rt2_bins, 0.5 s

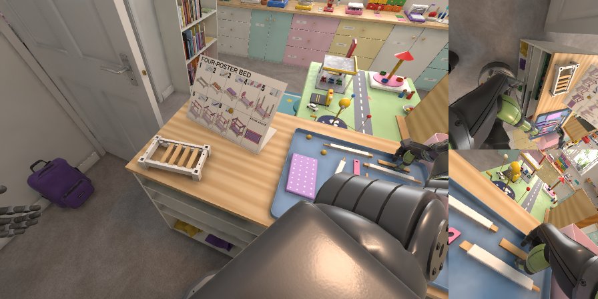R 15 -853 26, -1 0 -100, 50 -87 -1, 17, tips 15 25 124, 15 69 126, 7 43 74, -10 41 66, -22 39 59. L 489 201 242, -22 -96 -18, -17 -14 98, 96, tips 15 12 123, 21 -106 124, 4 -106 125, -13 -107 122, -28 -104 102. Base. Head -37 49. Camera 82 -49 618, 52 -39 -76, -61 -80 0

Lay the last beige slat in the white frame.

0 128 128 122 129 128 127 212 128 128 128 128 128 128 128 128 128 128 128 128 128 128 128 128 128 128 128 128 128 0 128 128 128 128 128 128 128 128 128 128 128 128 128 128 128 128 128 128 128 128
